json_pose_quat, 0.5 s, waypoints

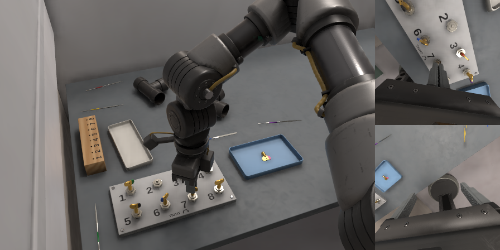R 457 7 230, 0 0 -100, 0 -100 0, 110. L 344 492 57, 0 0 -100, 96 -27 0, 2. Camera -122 464 637, 76 6 -65, 6 -100 -1
{"right": {"position": [0.457, 0.007, 0.230], "rotation": [0.000, 1.000, 0.000, 0.000], "gripper": 0.110}, "left": {"position": [0.344, 0.492, 0.057], "rotation": [0.002, -0.797, -0.604, -0.001], "gripper": 0.002}}

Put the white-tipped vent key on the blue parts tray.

{"right": {"position": [0.457, 0.006, 0.230]}, "left": {"position": [0.363, 0.473, 0.110], "rotation": [0.001, -0.798, -0.603, -0.001], "gripper": 0.000}}
